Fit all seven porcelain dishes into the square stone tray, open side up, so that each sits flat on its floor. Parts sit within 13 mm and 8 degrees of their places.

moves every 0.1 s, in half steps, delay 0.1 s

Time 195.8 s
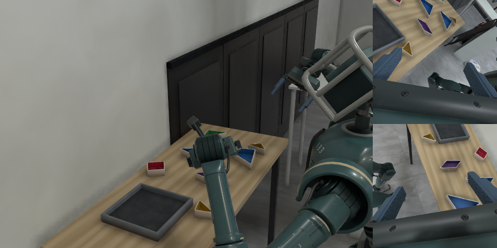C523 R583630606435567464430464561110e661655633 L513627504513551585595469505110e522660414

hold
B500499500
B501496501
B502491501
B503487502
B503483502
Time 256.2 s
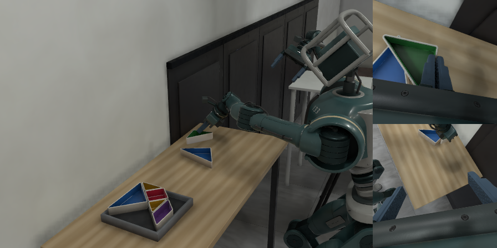C523 R600630697432567471436464568110e671660707 L504686675437574525537499593003e548636588

hold
hold
hold
hold
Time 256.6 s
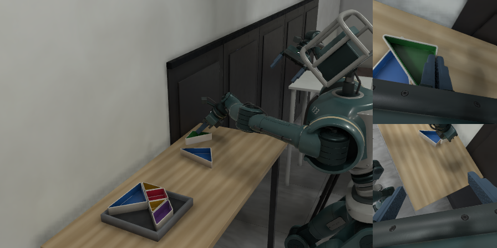C523 R600630697432567471436464568110e670660707 L504686675437574525537500593003e548636588

hold
L498496482500508500500
L493492461500516500500
L487486434500526500500
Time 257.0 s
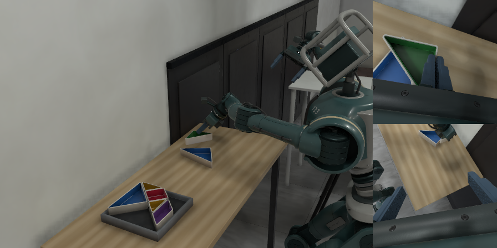C523 R600630697432567471436464568110e670660707 L503685671439573529542500591003e543634582

L485484418500534500500
L487484410500538500500
L488486407500540500500
L488488407499540498500
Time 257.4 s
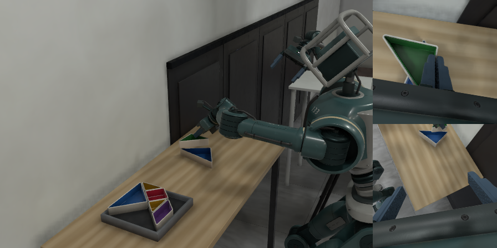C523 R600630697432567471436464568110e670660707 L501682653448573544564500577003e528630556

L488490407499540498500
L488492407500540500500e486492376
L486494405498538501500e497492379
L488496407498538501500e506498387
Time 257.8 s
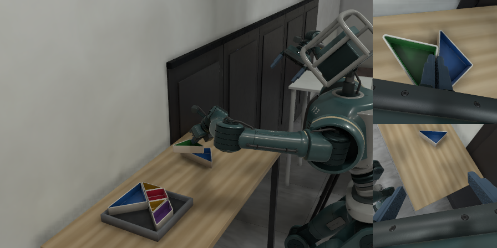C523 R600630697432567471436464568110e670660707 L498680634462573557583500555003e524628529

L488498407499538498500
L488498407499540498500
L488500407500540500500
L489502409500540500500
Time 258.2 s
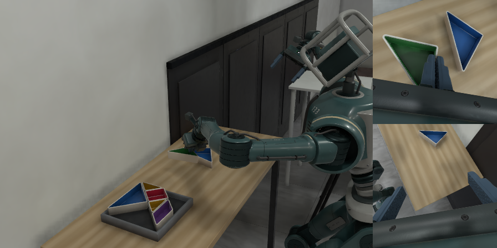C523 R600630697432567471436464568110e670660707 L495680614480573565595499530003e528631507

L489506406498540501500
L489506406498540501500
L489508406498540501500
L490508407500540500500
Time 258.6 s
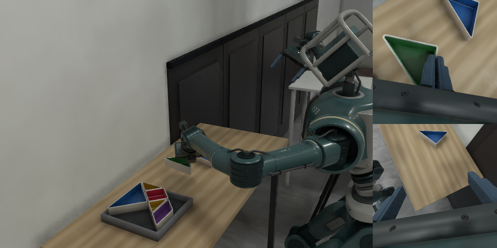C523 R600630697432567471436464568110e670660707 L493681594498573568600500503003e533637494

L490510407500540500500
L489512406500540500500
L488514407500540500500
L488514407500540500500
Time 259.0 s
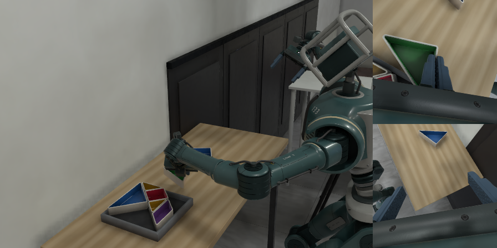C523 R600630697432567471436464568110e670660707 L490683574518573566597500474003e536641489

L489516409498538501500
L492516421498534501500
L493512437499526498500
L496508466499516498500
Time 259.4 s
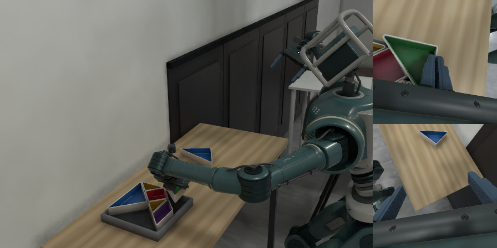C523 R600630697432567471436464568110e670660707 L488686558533573560588500452003e536642490

L499504488
hold
hold
L505494504499498503500
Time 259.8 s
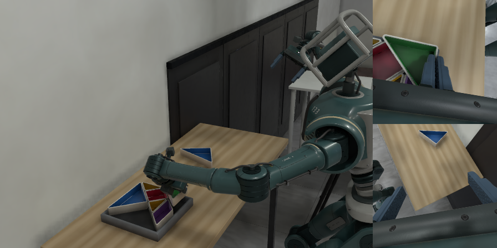C523 R600630697432567471436464568110e670660707 L488686556535573559586500449003e536643490

L510492508502498503500
L509498506
L504510502
L500520500e500498500
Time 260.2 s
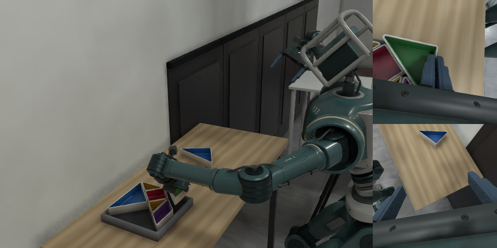C523 R600630697432567471436464568110e670660707 L490686557533573560587501450003e537643488

L497522499
L494520499
L494518499
L494518499
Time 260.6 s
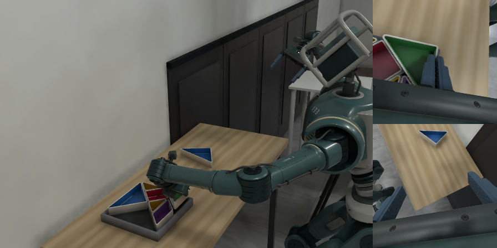C523 R600630697432567471436464568110e670660707 L489691557533573560587501450003e536643489

L497518499
L500518500
L501516502
L500512500
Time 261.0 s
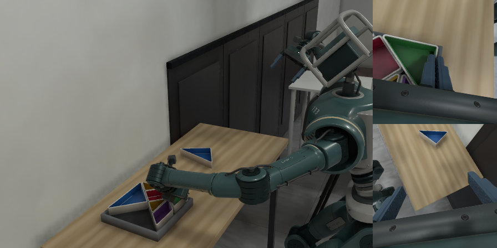C523 R600630697432567471436464568110e670660707 L488694557533573560587501450003e536645490

L500510500
hold
hold
hold
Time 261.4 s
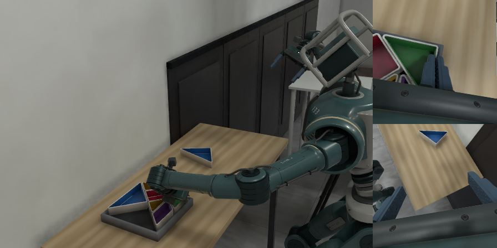C523 R600630697432567471436464568110e670660707 L488696557533573560587501450003e536645490

L500500500500500500515
hold
hold
hold
hold
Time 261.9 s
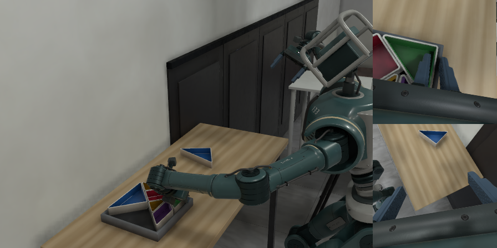C523 R600630697432567471436464568110e670660707 L488696557533573560587501450018e536645490

hold
L500490500
L500468500
L502450513498494501500
L506442537498484501500
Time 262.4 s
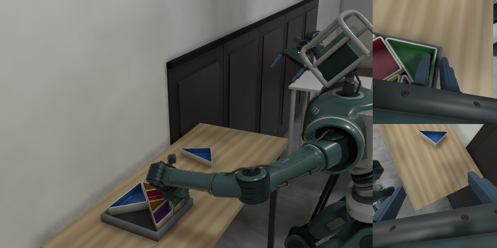C523 R600630697432567471436464568110e670660707 L489690558532573560587501452018e536643489

L510450561500474500500
L511468577500466500500
L512482586500462500500
L513486588501462502500
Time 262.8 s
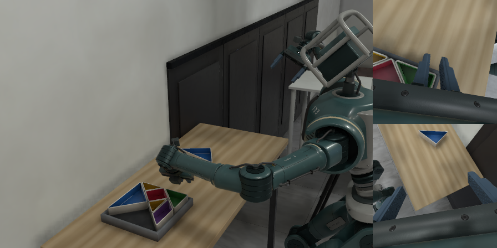C523 R600630697432567471436464568110e670660707 L491682573518574565596501472018e537641488

L513490588501462502500e492484510
L513494588500462500500e485482517
L513494588500462500500e481480530
L512498586500462500500e479480536
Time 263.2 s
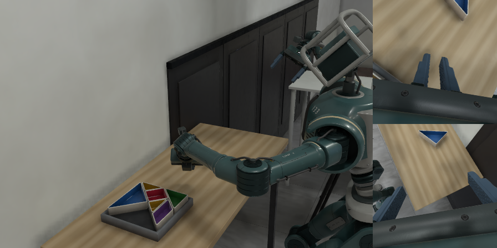C523 R600630697432567471436464568110e670660707 L494681591500574567600501499018e535637491

L512498586500462500500
L514502585500460500500
L514504585500460500500
L515506586502462499500
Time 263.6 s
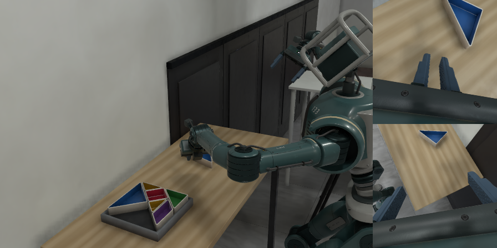C523 R600630697432567471436464568110e670660707 L497681609481574564596501527018e529632503

L513508588502462499500
L512510586501460497500e478488595
L511512584500460500500e483492603
L514516585500460500500e489502609
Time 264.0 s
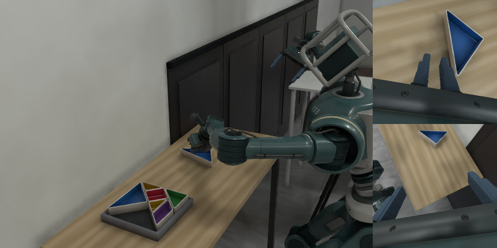C523 R600630697432567471436464568110e670660707 L500684628465575557585500552018e525629523

L514518578502464499500e496510604
L511514565502470499500
L508512543502478499500
L505506521
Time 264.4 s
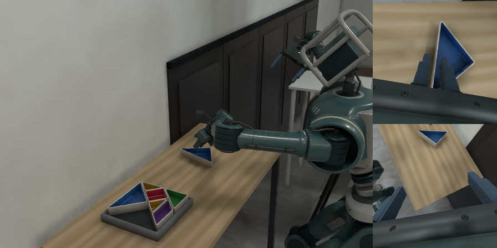C523 R600630697432567471436464568110e670660707 L503687641454575548572500569018e525631542

hold
hold
hold
L487528509497500499500
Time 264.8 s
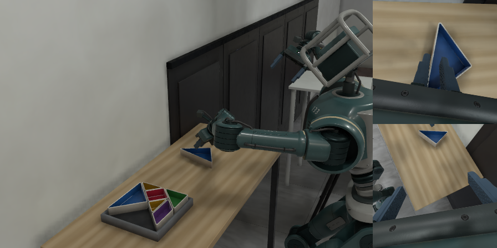C523 R600630697432567471436464568110e670660707 L503688642454575548571500570018e525632543

L476554519496500498500
L479558519
L486542512
L495528506
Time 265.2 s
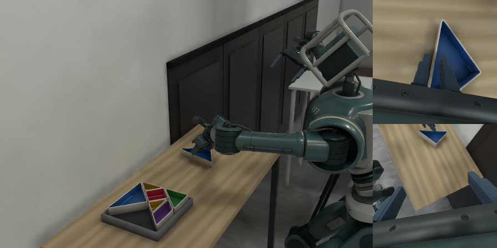C523 R600630697432567471436464568110e670660707 L499697645454576546571500570018e525638548

L497520502
hold
L498502501
hold
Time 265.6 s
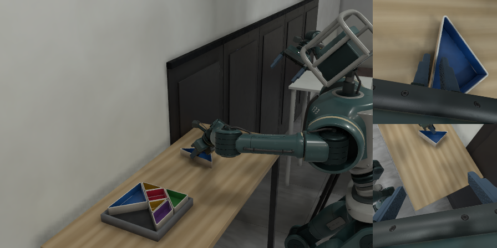C523 R600630697432567471436464568110e670660707 L498700646454576546571500570018e526640548

L501500502500500500482
hold
hold
hold
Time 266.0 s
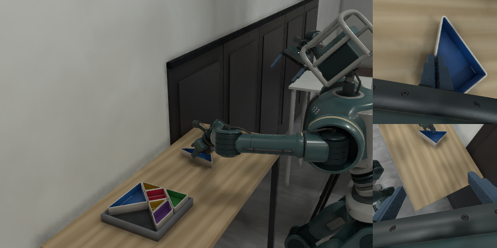C523 R600630697432567471436464568110e670660707 L498700646454576546571500570004e526640548

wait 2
L500490500
L499474498
L497448499e499466496
L499424498e500452493
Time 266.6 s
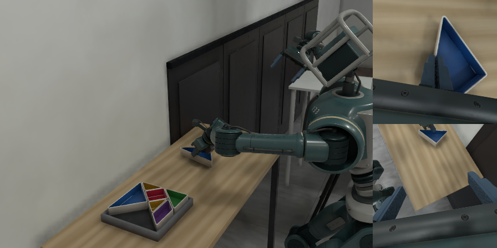C523 R600630697432567471436464568110e670660707 L498697646454576546571500570003e525636548

L500428500
L501460502
hold
hold
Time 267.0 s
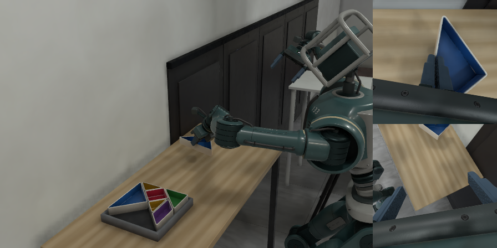C523 R600630697432567471436464568110e670660707 L498685646454576546571500570003e526631547

hold
L492496481
L480492460500498500500
L466486432502496499500
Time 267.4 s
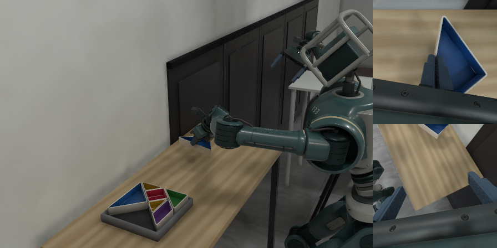C523 R600630697432567471436464568110e670660707 L496685642454576546571500570003e525631543

L459486414502494499500
L454486403500494500500e499488413
L453486402500492500500e504486417
L453488402500492500500
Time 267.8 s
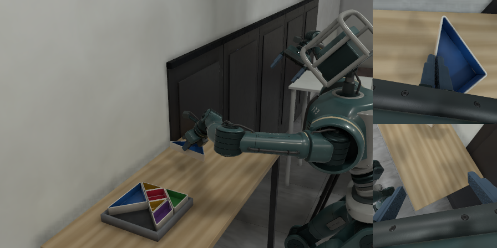C523 R600630697432567471436464568110e670660707 L487682623452576544568500574003e524629526

L455490402500494500500
L454492401499494498500
L453492402500492500500
L454496403500492500500e521500435
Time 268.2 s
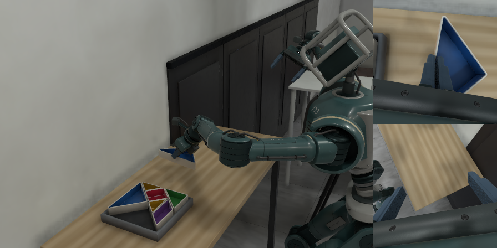C523 R600630697432567471436464568110e670660707 L477680602450576542564499577003e528629509

L454500403500494500500e523500438
L453500402500494500500e526504439
L454502401500492500500e527508443
L454504401500492500500e525508452
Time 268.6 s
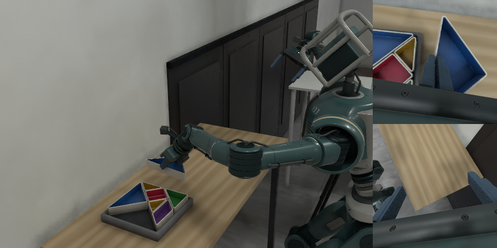C523 R600630697432567471436464568110e670660707 L467680581448576540560499580003e533630496

L454504403500492500500
L454506403498492501500
L455510402498494501500
L455512402500494500500
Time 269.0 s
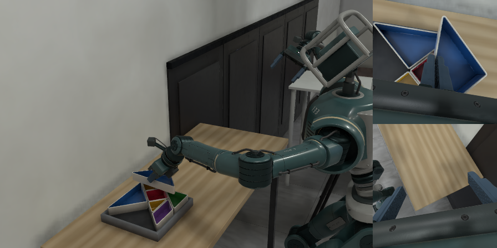C523 R600630697432567471436464568110e670660707 L457682561446576537556500583003e538633487

L454514403500492500500
L454516403500492500500
L456516407500494500500
L464516418500494500500
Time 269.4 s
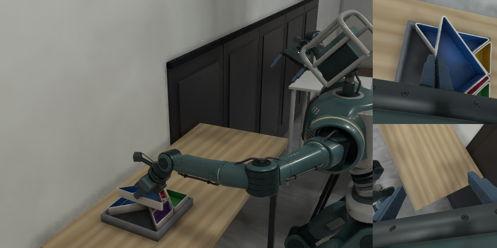C523 R600630697432567471436464568110e670660707 L447685541444576534552499585003e541636482

L471512435e503500498
L482506464500498500500e500496500
Le500500500
hold
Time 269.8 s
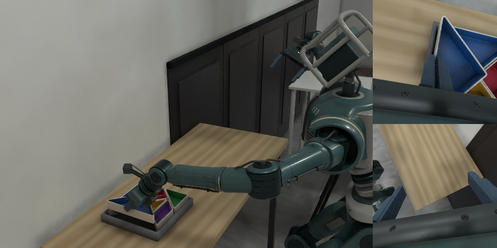C523 R600630697432567471436464568110e670660707 L443687532444576533550499586003e541636482

hold
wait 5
L499498498
L495500496503498501500
L496508498
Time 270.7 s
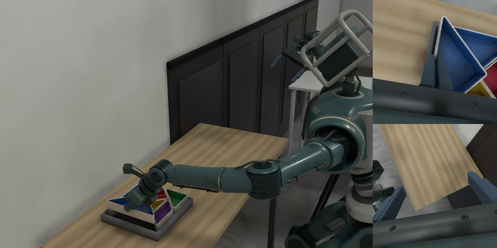C523 R600630697432567471436464568110e670660707 L443687532444576533550499587003e541636482

L500518500
L503520505
L504518507
L504516507
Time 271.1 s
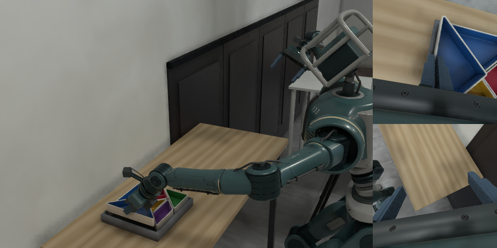C523 R600630697432567471436464568110e670660707 L443690532443575534549499587003e541637482

L501518502
L500518500
L499516498
L500512500
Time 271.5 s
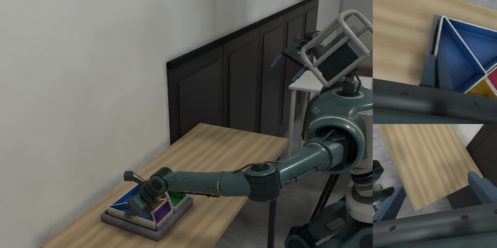C523 R600630697432567471436464568110e670660707 L443694533443575534549499587003e540639483

L500510500
hold
hold
hold
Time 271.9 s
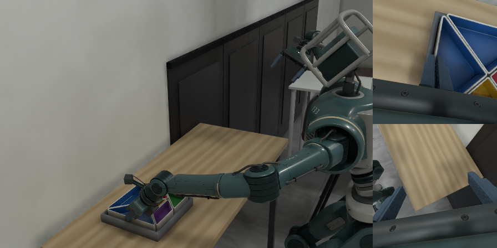C523 R600630697432567471436464568110e670660707 L443696532443575533549499587003e540639483

L500500500500502500514
hold
L502500499500500500500
hold
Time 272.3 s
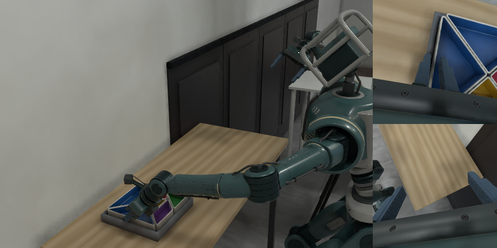C523 R600630697432567471436464568110e670660707 L443696532443575534550499587017e540639483

L500496500
L500482500
L502462499500500500540
L515438497500500500540
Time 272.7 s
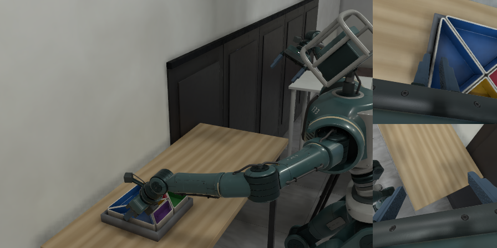C523 R600630697432567471436464568110e670660707 L443692532443575534550499587021e541638482

L532422498500500500540
L555424499500500500540
L570436501500500500540
L580442501500500500540
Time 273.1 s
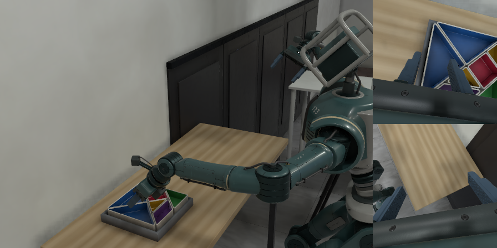C523 R600630697432567471436464568110e670660707 L454677532443575534550499587057e549635474

L578444500500500500540
L563456501500500500540
L543472500500500500535
L522488500
